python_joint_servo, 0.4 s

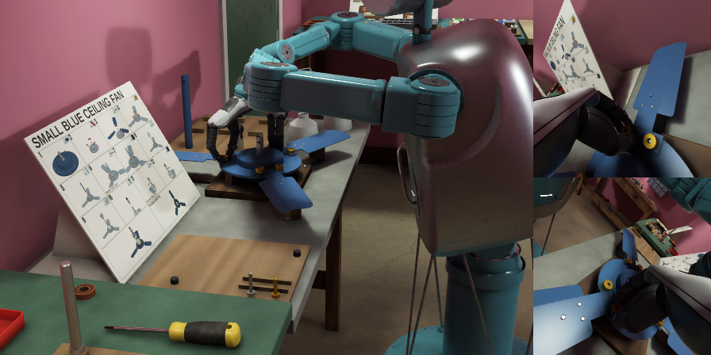R joints 118 44 -100 110 115 -53 -37, 502 -88 75, 0 0 -100, -7 100 0, 12, tips 14 33 124, 24 61 125, 6 60 124. L joints 115 -1 -96 77 67 -109 126, 608 12 75, 0 0 -100, -62 -79 0, 11, tips 16 -34 124, 24 -60 125, 6 -60 124. Torso joints 95. Base. Camera 146 1512 616, 22 -91 -36, -97 -23 -2
right.servo_j([2.064, 0.771, -1.738, 1.913, 2.012, -0.920, -0.652])
right.gripper.move(0.012)
right.move_thumb(0.014, 0.033, 0.124)
right.move_index(0.024, 0.061, 0.125)
right.move_middle(0.006, 0.060, 0.124)
left.servo_j([2.011, -0.024, -1.676, 1.347, 1.162, -1.894, 2.207])
left.gripper.move(0.011)
left.move_thumb(0.016, -0.034, 0.124)
left.move_index(0.024, -0.060, 0.125)
left.move_middle(0.006, -0.060, 0.124)
torso.move(0.095)
base.move(0.000, 0.000, 0.000)

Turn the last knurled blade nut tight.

right.servo_j([2.241, 0.811, -1.933, 2.150, 1.504, -0.719, 0.288])
right.gripper.move(0.000)
right.move_thumb(0.018, 0.058, 0.114)
right.move_index(0.022, 0.049, 0.121)
right.move_middle(0.005, 0.050, 0.120)
left.servo_j([2.084, 0.158, -1.750, 1.635, 1.092, -1.584, 1.861])
left.gripper.move(0.000)
left.move_thumb(0.018, -0.058, 0.114)
left.move_index(0.022, -0.048, 0.121)
left.move_middle(0.006, -0.048, 0.119)
